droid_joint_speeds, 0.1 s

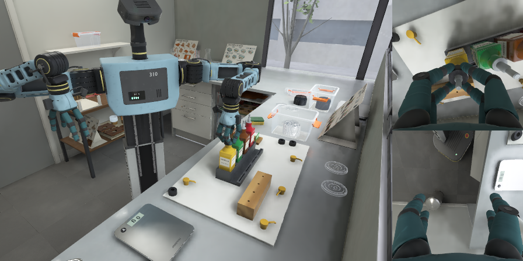R joints 101 93 -72 142 113 -108 18, 280 -300 303, 0 0 -100, 83 56 0, 112, tips 19 -66 131, 19 66 131, -19 66 131, -19 -66 131. L joints 84 76 -84 129 -91 91 162, 373 269 190, 0 0 -100, -32 95 0, 8, tips 21 12 129, 19 -12 129, -19 -9 129, -19 12 129. Torso joints 821. Base. Camera 1114 -191 667, -82 35 -45, 39 92 0

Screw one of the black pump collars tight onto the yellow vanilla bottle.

[0.00, 0.00, 0.00, 0.00, 0.00, 0.00, 0.00, 0.00, 0.000, 0.000, 0.000, 0.000, 0.000, 0.000, 0.000, 0.000, 0.000, 0.000, 0.000, 0.000, 0.00, 0.00, 0.00, 0.00, 0.00, 0.00, 0.00, 1.00, 0.000, 0.000, 0.000, 0.000, 0.000, 0.000, 0.000, 0.000, 0.000, 0.000, 0.000, 0.000, 0.000, 0.000, 0.000, 0.00]
